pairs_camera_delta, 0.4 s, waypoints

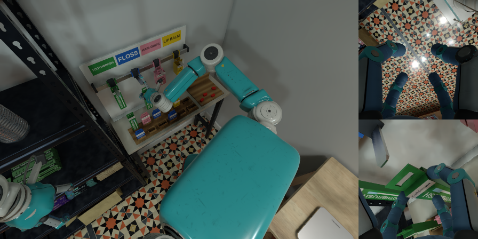R -183 -152 925, -51 -36 78, 27 80 54, 124, tips 0 -98 105, 24 0 124, 0 39 123, -24 0 124. L -296 212 403, -2 51 86, 66 -63 40, 48, tips 0 31 123, 30 0 124, 0 -30 124, -30 0 124. Base. Camera 976, 1 -52 -86

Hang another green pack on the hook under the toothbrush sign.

R: position x=-83 y=+40 z=-36 rotation rx=+0.6 ry=-0.4 rz=-0.1 grip=-1 thumb thumb_x=+0 thumb_y=-1 thumb_z=+0 index index_x=-9 index_y=+0 index_z=-3 middle middle_x=+0 middle_y=+1 middle_z=+0 ring ring_x=+10 ring_y=+0 ring_z=-3 | L: position x=+0 y=+0 z=+0 grip=+1 thumb thumb_x=+0 thumb_y=+0 thumb_z=+0 index index_x=+0 index_y=+0 index_z=+0 middle middle_x=+0 middle_y=+0 middle_z=+0 ring ring_x=+0 ring_y=+0 ring_z=+0 | base forward=+0 left=+0 turn_left=+0.0
